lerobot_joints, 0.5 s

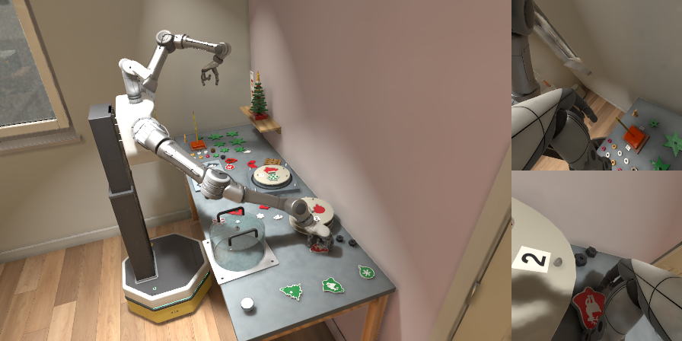R joints 42 63 -60 48 59 -35 48, 682 -739 816, 1 0 -100, 78 -62 1, 45, tips 12 8 134, 16 90 136, 7 47 75, -11 44 67. L joints 133 70 -123 97 139 -115 -163, 508 392 1255, 0 0 -100, 94 -33 0, 43, tips 12 -10 134, 17 -91 136, 7 -47 80, -11 -43 71. Torso joints 752. Base. Camera 91 -1621 1845, 28 81 -52, 94 -35 -3
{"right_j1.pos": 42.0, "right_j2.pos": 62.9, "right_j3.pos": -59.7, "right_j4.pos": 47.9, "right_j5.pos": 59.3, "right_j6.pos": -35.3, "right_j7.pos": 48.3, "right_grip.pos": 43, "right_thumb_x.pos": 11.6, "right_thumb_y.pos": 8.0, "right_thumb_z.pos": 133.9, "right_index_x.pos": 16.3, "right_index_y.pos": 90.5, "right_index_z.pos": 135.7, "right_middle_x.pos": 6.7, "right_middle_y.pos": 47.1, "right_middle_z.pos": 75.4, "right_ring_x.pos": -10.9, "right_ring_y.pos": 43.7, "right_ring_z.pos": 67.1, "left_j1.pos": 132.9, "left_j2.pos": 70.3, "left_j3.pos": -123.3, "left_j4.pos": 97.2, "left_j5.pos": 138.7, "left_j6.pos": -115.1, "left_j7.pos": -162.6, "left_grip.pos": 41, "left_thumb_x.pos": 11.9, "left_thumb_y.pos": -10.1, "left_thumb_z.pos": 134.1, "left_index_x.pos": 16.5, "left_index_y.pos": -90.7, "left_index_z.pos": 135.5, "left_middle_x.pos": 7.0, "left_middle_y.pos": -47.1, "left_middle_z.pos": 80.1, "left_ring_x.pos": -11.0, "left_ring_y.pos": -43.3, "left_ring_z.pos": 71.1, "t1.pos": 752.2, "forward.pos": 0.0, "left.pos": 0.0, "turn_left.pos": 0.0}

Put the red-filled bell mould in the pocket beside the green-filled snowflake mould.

{"right_j1.pos": 43.4, "right_j2.pos": 74.2, "right_j3.pos": -59.6, "right_j4.pos": 66.7, "right_j5.pos": 63.0, "right_j6.pos": -40.1, "right_j7.pos": 45.8, "right_grip.pos": 29, "right_thumb_x.pos": 11.5, "right_thumb_y.pos": 13.3, "right_thumb_z.pos": 133.9, "right_index_x.pos": 16.5, "right_index_y.pos": 85.9, "right_index_z.pos": 135.7, "right_middle_x.pos": 6.7, "right_middle_y.pos": 48.1, "right_middle_z.pos": 71.8, "right_ring_x.pos": -10.8, "right_ring_y.pos": 44.7, "right_ring_z.pos": 63.7, "left_j1.pos": 132.9, "left_j2.pos": 70.4, "left_j3.pos": -123.3, "left_j4.pos": 97.3, "left_j5.pos": 138.7, "left_j6.pos": -115.1, "left_j7.pos": -162.6, "left_grip.pos": 41, "left_thumb_x.pos": 11.7, "left_thumb_y.pos": -9.9, "left_thumb_z.pos": 134.1, "left_index_x.pos": 16.5, "left_index_y.pos": -90.1, "left_index_z.pos": 135.5, "left_middle_x.pos": 7.0, "left_middle_y.pos": -47.0, "left_middle_z.pos": 79.6, "left_ring_x.pos": -11.0, "left_ring_y.pos": -43.5, "left_ring_z.pos": 70.5, "t1.pos": 752.0, "forward.pos": 0.0, "left.pos": -0.1, "turn_left.pos": 0.0}
